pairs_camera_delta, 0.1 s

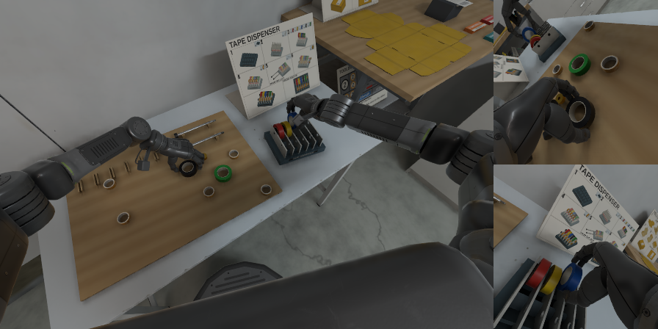R 175 -167 786, -8 32 94, -33 -90 28, 54, tips 15 12 124, 24 81 125, 6 81 125, -10 42 56, -22 42 51. L -208 9 771, 0 54 84, -97 19 -13, 66, tips 15 -6 124, 24 -86 125, 6 -87 126, -10 -40 66, -22 -39 59. Base. Head -13 56. Camera 678, 0 -55 -84

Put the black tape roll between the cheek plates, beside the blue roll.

R: position x=+0 y=+12 z=+17 rotation rx=+0.1 ry=+0.0 rz=+0.1 grip=-15 thumb thumb_x=+1 thumb_y=+15 thumb_z=-2 index index_x=-1 index_y=-8 index_z=-1 middle middle_x=+0 middle_y=-9 middle_z=-2 ring ring_x=+0 ring_y=+0 ring_z=+0 little little_x=+1 little_y=-1 little_z=+0 | L: position x=+0 y=+1 z=+2 rotation rx=+0.1 ry=+0.0 rz=+0.0 grip=-8 thumb thumb_x=+0 thumb_y=-5 thumb_z=+0 index index_x=+0 index_y=+5 index_z=+0 middle middle_x=+0 middle_y=+5 middle_z=+0 ring ring_x=+0 ring_y=+0 ring_z=+0 little little_x=+1 little_y=-1 little_z=-1 | base forward=+0 left=+0 turn_left=+0.0 | head pan=+0.1 tilt=+0.0
